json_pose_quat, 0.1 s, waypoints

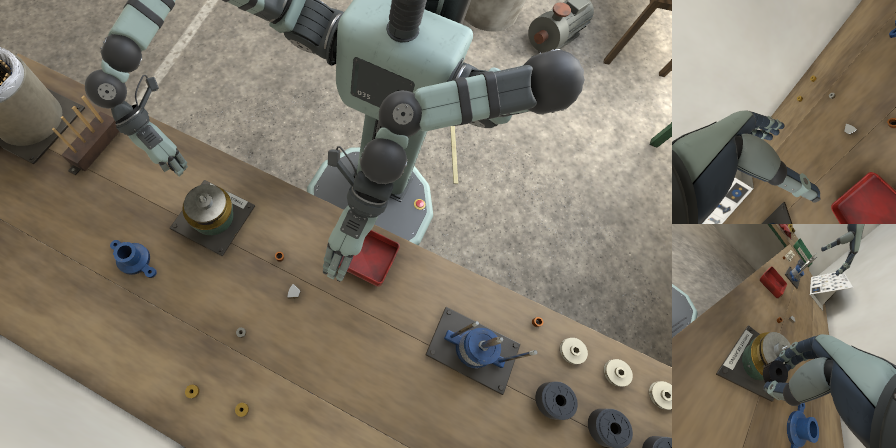R 489 -326 143, 1 1 -100, 24 97 1, 22, tips 13 23 105, 20 58 105, 5 56 105, -8 36 47. L 519 103 244, 0 0 -100, -100 0 0, 81, tips 13 10 103, 18 -89 104, 3 -89 105, -11 -90 102. Base. Camera 765 198 994, -35 -16 -92, -47 88 3
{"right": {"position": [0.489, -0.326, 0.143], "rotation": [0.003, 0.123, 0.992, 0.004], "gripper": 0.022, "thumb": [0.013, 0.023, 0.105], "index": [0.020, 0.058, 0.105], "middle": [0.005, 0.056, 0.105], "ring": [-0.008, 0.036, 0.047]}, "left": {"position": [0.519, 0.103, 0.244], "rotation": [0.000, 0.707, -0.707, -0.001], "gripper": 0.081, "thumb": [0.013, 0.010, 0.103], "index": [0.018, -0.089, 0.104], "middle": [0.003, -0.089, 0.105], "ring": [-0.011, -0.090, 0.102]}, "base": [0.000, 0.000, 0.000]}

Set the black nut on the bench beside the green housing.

{"right": {"position": [0.482, -0.347, 0.143], "rotation": [0.003, 0.281, 0.960, 0.004], "gripper": 0.006, "thumb": [0.014, 0.041, 0.098], "index": [0.018, 0.047, 0.102], "middle": [0.005, 0.048, 0.102], "ring": [-0.008, 0.035, 0.048]}}
